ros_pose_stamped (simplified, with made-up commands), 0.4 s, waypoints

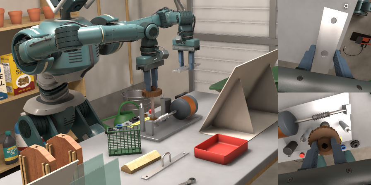R 468 -8 170, 0 1 -100, -1 -100 -1, 28. L 409 323 171, 0 0 -100, -100 1 0, 40. Base. Camera 1488 -1330 625, -61 74 -27, 78 62 -6
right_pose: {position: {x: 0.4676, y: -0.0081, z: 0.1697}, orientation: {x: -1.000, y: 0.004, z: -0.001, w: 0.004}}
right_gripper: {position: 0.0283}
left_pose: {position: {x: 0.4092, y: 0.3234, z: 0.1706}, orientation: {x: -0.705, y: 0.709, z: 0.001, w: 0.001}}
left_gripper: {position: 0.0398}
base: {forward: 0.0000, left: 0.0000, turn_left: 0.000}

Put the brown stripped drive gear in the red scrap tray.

right_pose: {position: {x: 0.4892, y: -0.0360, z: 0.1941}, orientation: {x: -1.000, y: 0.004, z: -0.004, w: 0.002}}
right_gripper: {position: 0.0015}
left_pose: {position: {x: 0.4092, y: 0.3224, z: 0.1708}, orientation: {x: -0.708, y: 0.706, z: 0.001, w: 0.002}}
left_gripper: {position: 0.0298}
base: {forward: -0.0005, left: 0.0000, turn_left: 0.000}
